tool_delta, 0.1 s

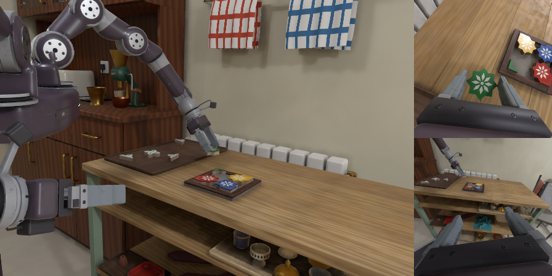R -173 209 472, 55 26 79, 83 -28 -49, 94. L 30 289 1148, 54 81 -21, -37 1 -93, 69. Base. Camera 1120, 1 22 98, 100 -4 0

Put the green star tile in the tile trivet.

R500500500 L525544517492501510489 B500500500
